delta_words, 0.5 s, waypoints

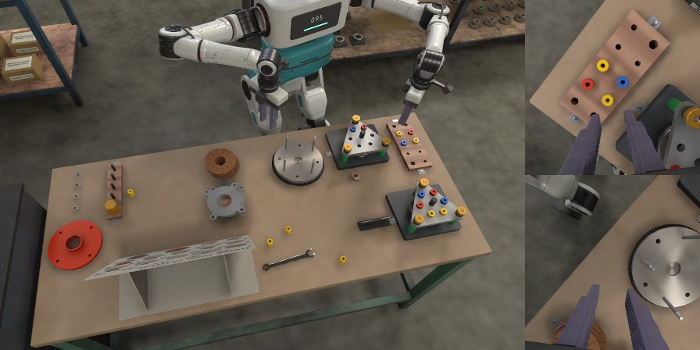R 20 994 860, 0 100 0, 70 0 -71, 37. L 519 1038 914, 0 100 -1, -51 -1 -86, 32. Base. Camera 1157, 0 84 54, 100 0 0

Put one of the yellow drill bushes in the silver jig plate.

R right 0 tipaway 0 L right 13 down 58 away 2 cw 1
